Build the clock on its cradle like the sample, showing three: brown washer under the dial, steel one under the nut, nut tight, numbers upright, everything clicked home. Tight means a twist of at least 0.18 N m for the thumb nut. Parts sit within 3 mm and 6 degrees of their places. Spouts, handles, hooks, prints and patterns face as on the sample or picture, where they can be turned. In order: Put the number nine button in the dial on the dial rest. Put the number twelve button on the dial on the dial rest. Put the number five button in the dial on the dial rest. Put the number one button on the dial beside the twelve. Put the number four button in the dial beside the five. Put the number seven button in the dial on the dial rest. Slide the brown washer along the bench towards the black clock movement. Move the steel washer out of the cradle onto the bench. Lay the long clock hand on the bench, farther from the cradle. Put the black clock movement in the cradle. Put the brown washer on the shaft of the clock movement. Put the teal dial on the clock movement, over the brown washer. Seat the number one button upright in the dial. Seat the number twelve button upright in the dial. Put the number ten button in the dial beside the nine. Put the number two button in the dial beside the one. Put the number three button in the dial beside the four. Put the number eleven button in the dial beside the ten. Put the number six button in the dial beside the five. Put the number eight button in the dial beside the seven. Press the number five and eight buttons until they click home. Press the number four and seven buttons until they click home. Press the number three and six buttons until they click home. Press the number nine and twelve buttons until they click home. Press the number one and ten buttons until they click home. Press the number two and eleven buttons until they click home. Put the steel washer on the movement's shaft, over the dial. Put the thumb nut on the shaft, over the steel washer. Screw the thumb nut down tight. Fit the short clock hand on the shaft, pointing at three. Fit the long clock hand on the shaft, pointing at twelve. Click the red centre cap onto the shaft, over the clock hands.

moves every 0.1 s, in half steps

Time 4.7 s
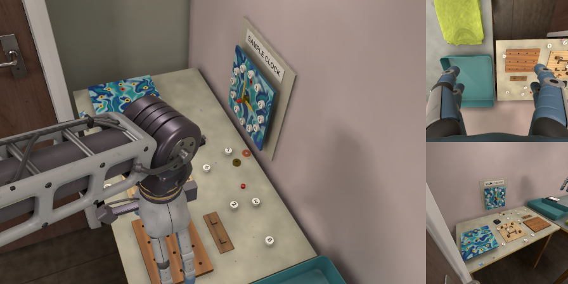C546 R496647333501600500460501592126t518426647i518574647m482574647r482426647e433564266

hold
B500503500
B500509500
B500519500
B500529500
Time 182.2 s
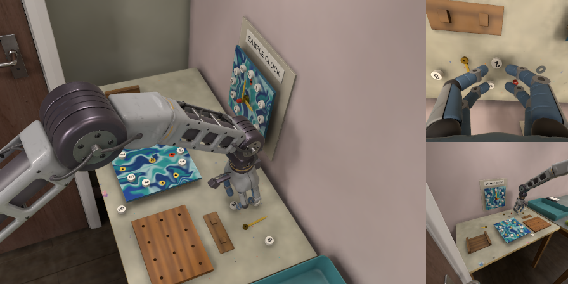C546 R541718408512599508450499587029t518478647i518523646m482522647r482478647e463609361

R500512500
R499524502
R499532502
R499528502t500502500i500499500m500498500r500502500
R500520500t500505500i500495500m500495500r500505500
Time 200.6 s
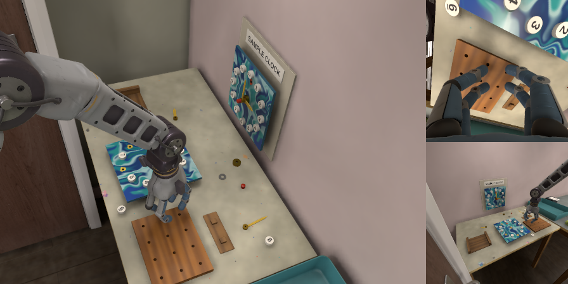C546 R494714394506600497564499577029t518477646i518523646m482522647r482478646e439584355

R518504365506538506500
R518506365506538508500
R518506365504538508500
R518506367504536508500
R518506373502532507500
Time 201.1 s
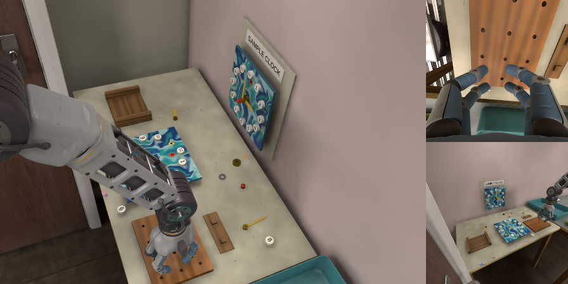C546 R498716357499600502587500550029t518477646i518523646m482522647r482478646e443580337

R516508387502528507500
R511512413501522504500
R507518446501514503500
R504518474499508502500
R501512492
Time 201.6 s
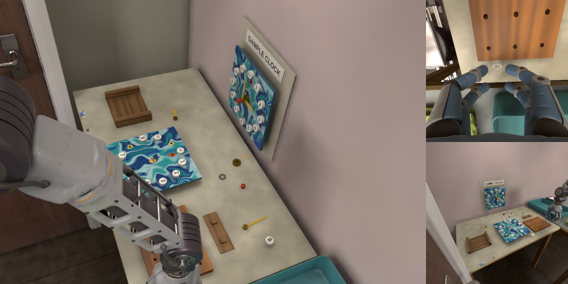C546 R500719341496600504593502537029t518477646i518523646m482522647r482478646e447580327

hold
hold
hold
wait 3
R503512499
R503522499
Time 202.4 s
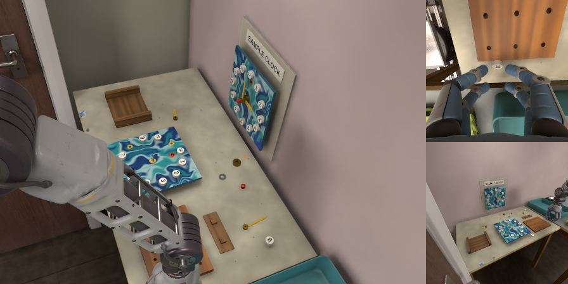C546 R500720341496600503593502537029t518477646i518523646m482522647r482478646e448581328

R503530499
R500526500t500501500i500499500m500498500r500501500
R500520500t500505500i500495500m500495500r500505500
R500510500
Rt500505500i500495500m500495500r500505500
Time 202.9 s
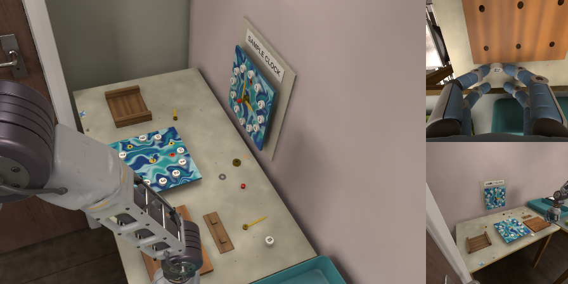C546 R500726341496600503593503537022t518481646i518519647m482519647r482481646e452584328

Rt500504500i500495500m500496500r500505500
Rt500503499i500495499m500495499r500504499
Rt500507497i500489496m500490496r500509496
Rt500511495i500484493m500485493r500514494
hold
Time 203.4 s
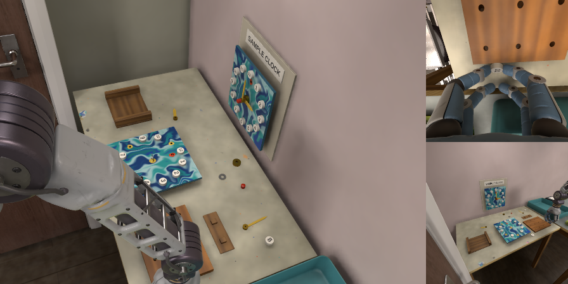C546 R500726341496600503593503537017t518484646i518517646m482508643r482491643e452584328

Rt500511496i500483494m500492497r500508497
hold
hold
R500486500
R499472504497498497500
R498454525494498494500
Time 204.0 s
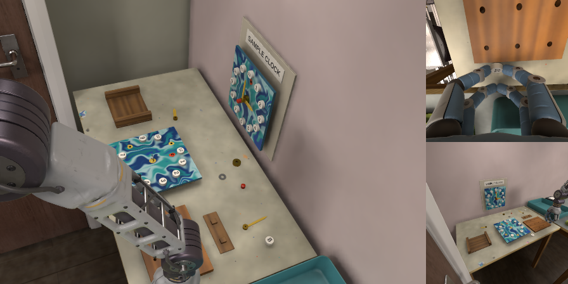C546 R500724341496600503593503537016t518484646i518516646m482505643r482493643e450583328

R493448553488496492500
R492456590484494491500
R488474620483494488500
R487486637481494488500
R485488638479492487500
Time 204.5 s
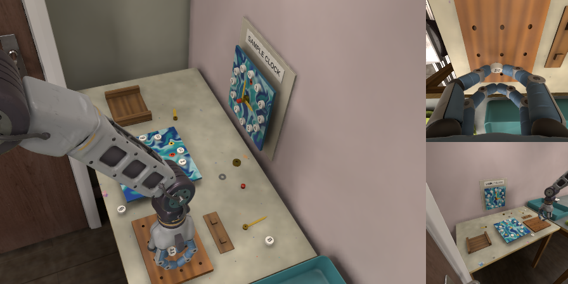C546 R498714364506599490591499541016t518484646i518516646m482505643r482493643e441580342

R487490639479492487500
R487490639479492487500
R487488637478494484500
R487488637477492486500
R487490639477492486500
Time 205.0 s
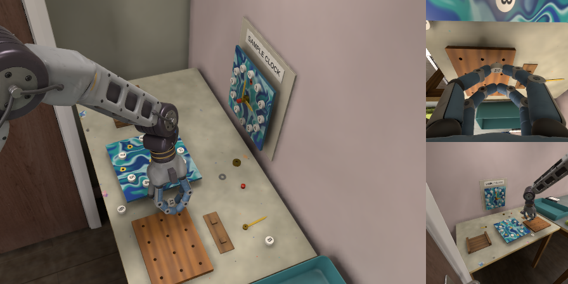C546 R496711394518595473588497547016t518484646i518516646m482505643r482493643e436588366

R487492639477492486500
R487490639477494486500
R487490637478494489500
R487490637480494489500
R488490633480492489500
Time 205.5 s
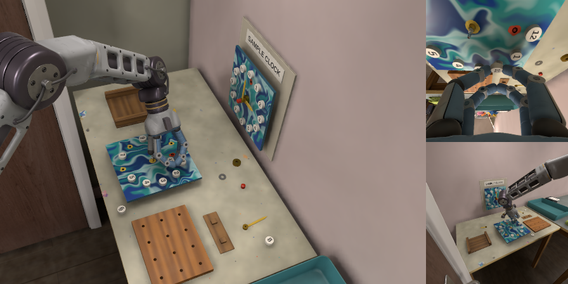C546 R493708432530584455585498553016t518484646i518516646m482505643r482493643e432608390

R490494623482494490500
R491498604484496491500
R496508572489496494500
R498516539
R502514513498498499500
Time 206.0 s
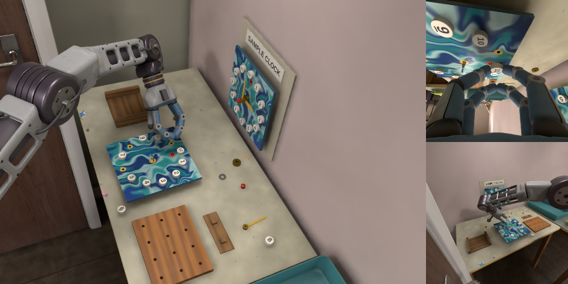C546 R492708454536577447583500556016t518484646i518516646m482505643r482493643e430634406

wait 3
R500500500
hold
hold
R502502501501500498500
R504502499501498498500
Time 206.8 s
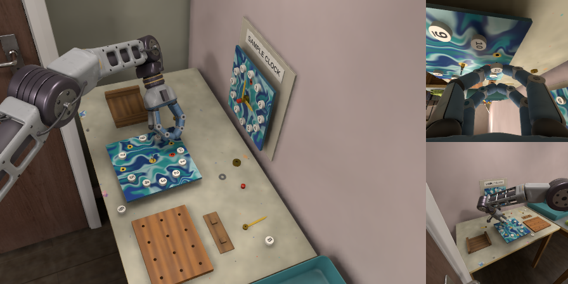C546 R492709455537576447583499556016t518484646i518516646m482505643r482493643e430635406

R505506497
R503508499
R502512501
R500512500
R500514500
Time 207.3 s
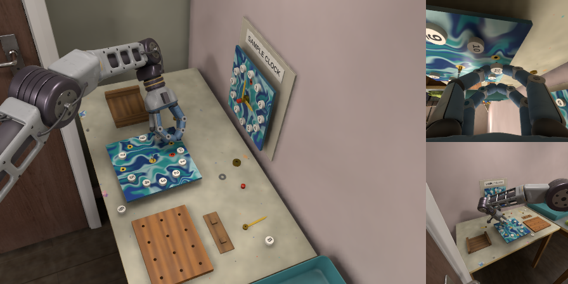C546 R493711455538576447582499557016t518484646i518516646m482505643r482493643e430636406

R500514500
R500512500
R500510500
R500508500t500506498i500491497m500497499r500503499
R500506500t500501500i500499500m500499500r500501500
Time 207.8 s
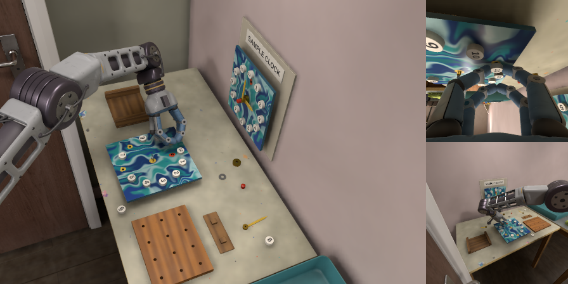C546 R492714455538576447582499557017t518484646i518516646m482506643r482493643e430637406

R500502500t500499500i500501500m500501500r500499500
hold
Rt500499500i500500499m500501500r500499500
Rt500499500i500501500m500501500r500499500
Rt500495499i500505499m500505500r500495500
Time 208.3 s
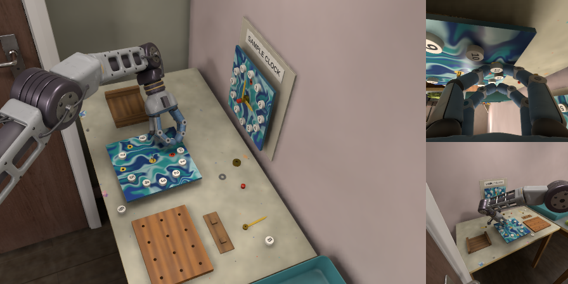C546 R492714455538576447582499557021t518481647i518518647m482507643r482491643e430637406

Rt500494500i500505500m500511502r500490502
Rt500496500m500512503r500489503
Rt500500501m500510503r500491503
Rt500501500
Rm500504501r500497501
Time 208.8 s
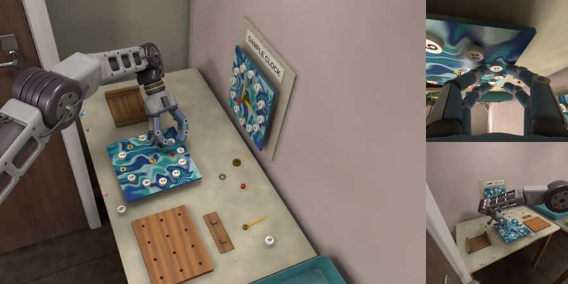C546 R492714455538576447582499557030t518477647i518523646m482519646r482480646e430637406

hold
hold
R500494500507496504500r500499500
R501488498513492511500
R504478495521486519500
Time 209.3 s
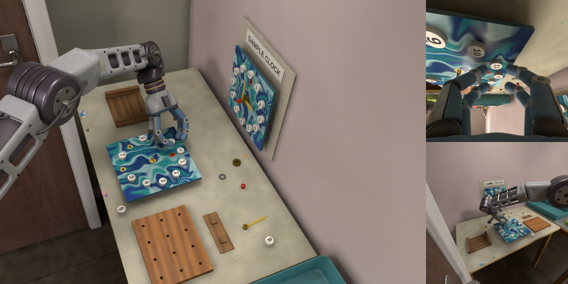C546 R493713455536581453580499560029t518477646i518523646m482522647r482478647e431633405

R506478496527480526500
R506476496526482523500
R503482497520488517500
R501492498510494509500
hold
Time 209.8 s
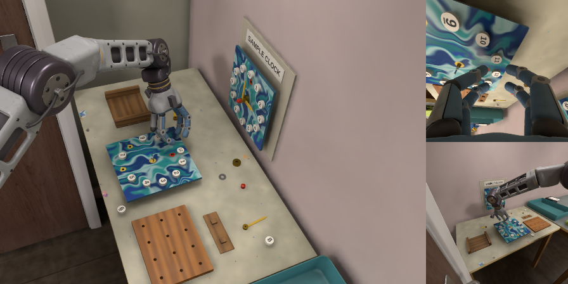C546 R493709454528591471573500569029t518477646i518523646m482522647r482478647e433617396

hold
hold
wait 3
R499514502
R499526502
R499534502
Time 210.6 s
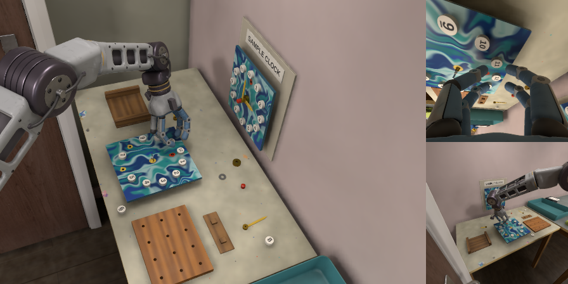C546 R493713454528591470573500568029t518477646i518523646m482522647r482478647e433618397

R499528502
R500518500
hold
hold
Rt500501500i500499500m500498500r500502500
R502502501t500504500i500495500m500495500r500505500
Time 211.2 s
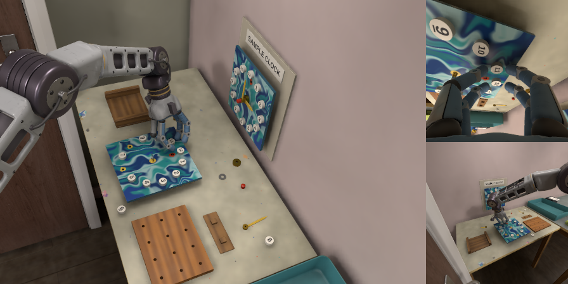C546 R493715454528591471573500569029t518478646i518523646m482522647r482478647e433620397

Rr500505500
R500502500t500504500m500495500r500505500
Rt500504500i500495500m500496500r500504500
Rt500504500
Rt500502499i500497499m500496498r500504498
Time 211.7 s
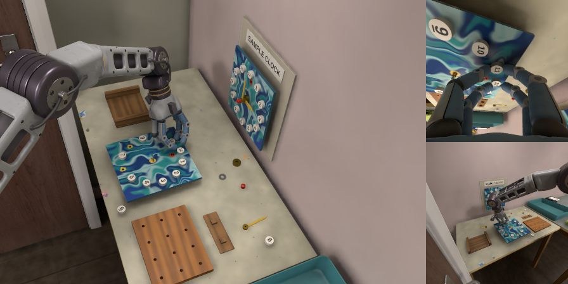C546 R493715454528592471573500568019t518483647i518518647m482515647r482484647e433620397

Rt500506497i500491496m500491496r500509496
Rt500510496i500485494m500486494r500514494
Rt500507497i500490496m500493497r500508497
Rt500503499i500495499m500501501r500499501
hold
Rm500502501
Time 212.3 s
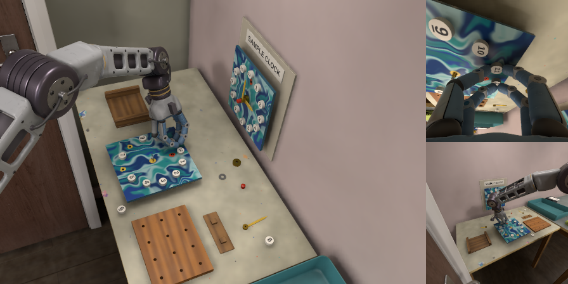C546 R493716454528592471573500569018t518483646i518517646m482509644r482492644e433620397

hold
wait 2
R500488500502508501500
R498476499502514501500
R499466497502518501500t500505499i500493498m500499500r500501500
R501468498501518503500
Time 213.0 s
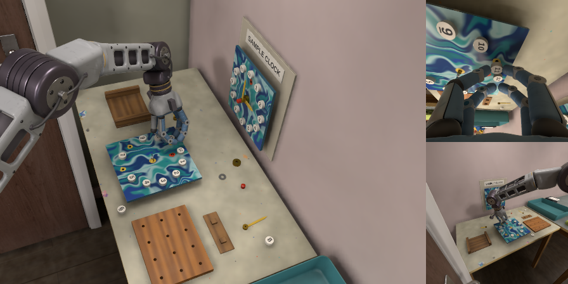C546 R493711454524592469579500561018t518483646i518517646m482509644r482492644e434620397

R501476498501512503500
R500490500500506500500
hold
hold
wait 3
R500502500499500502500
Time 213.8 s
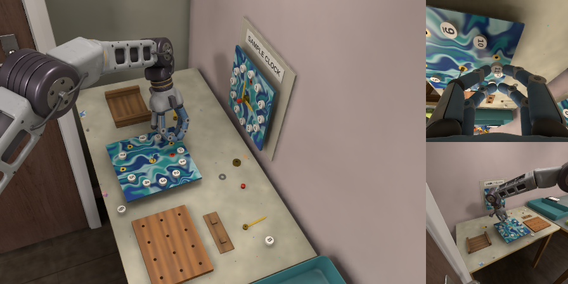C546 R493709454523592469581500558018t518483646i518517646m482508644r482492644e434619397

R501506498
R503512499499500504500
R501512498
R500514500
R500512500
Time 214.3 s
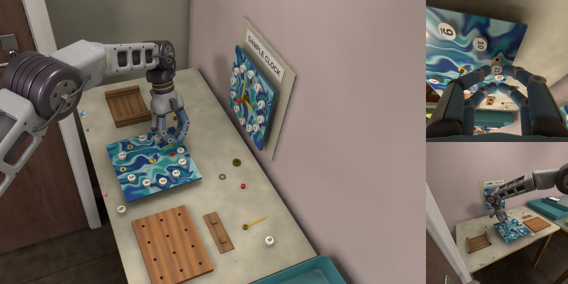C546 R493712454521592468581502558018t518483646i518517646m482508644r482492644e435621397

R502514501
R500512500
R500510500
R500510500
R500508500t500503499i500497499
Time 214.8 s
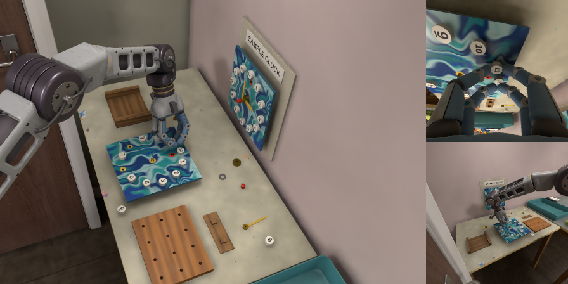C546 R493714454521592468581502558018t518483646i518517646m482508644r482492644e435623398

R500506500t500501500i500499500
R500504500t500499500i500501500m500501500r500499500
Rt500499500
Rt500499500i500501500m500502500r500498500
Rt500498500i500501500m500502500r500498500
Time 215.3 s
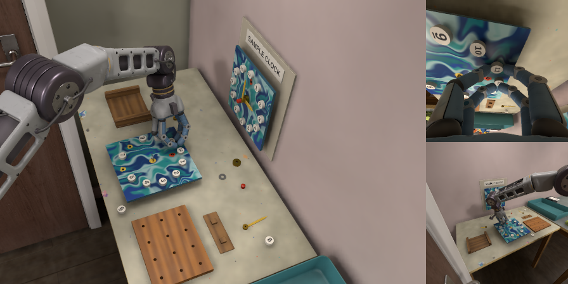C546 R493715454521592468581502558021t518482647i518519646m482509644r482491644e435623398

Rt500495500i500505500m500506501r500494501
Rm500510502r500489502
Rt500498500i500503500m500510502r500489502
Rm500508501
Rr500496501
